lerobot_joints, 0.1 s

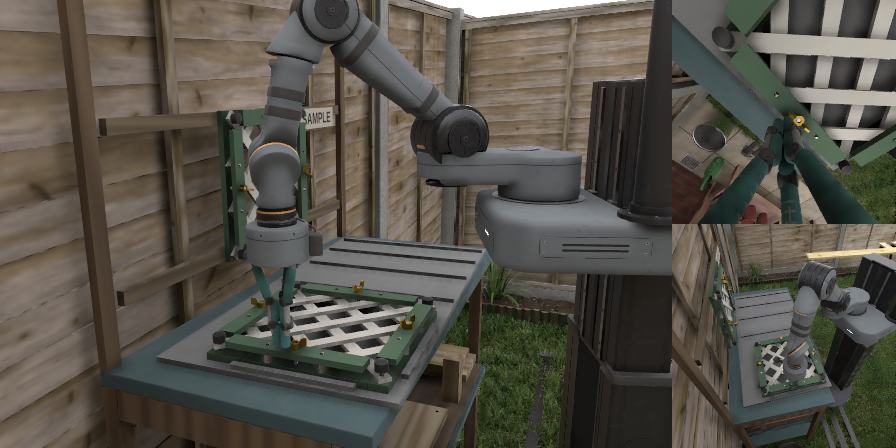R joints -6 -17 42 126 -2 15 -146, 490 138 78, -1 0 -100, -28 -96 0, 2. Torso joints 865. Base. Camera 298 1010 476, 11 -97 -22, -99 -11 -1
{"j1.pos": -6.3, "j2.pos": -17.0, "j3.pos": 41.6, "j4.pos": 125.9, "j5.pos": -2.0, "j6.pos": 14.9, "j7.pos": -146.0, "grip.pos": 1, "t1.pos": 864.5, "forward.pos": 0.0, "left.pos": 0.0, "turn_left.pos": 0.0}

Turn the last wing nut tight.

{"j1.pos": -3.9, "j2.pos": -16.6, "j3.pos": 41.1, "j4.pos": 127.6, "j5.pos": -3.6, "j6.pos": 13.2, "j7.pos": -147.4, "grip.pos": 0, "t1.pos": 864.5, "forward.pos": 0.1, "left.pos": 0.1, "turn_left.pos": 0.0}
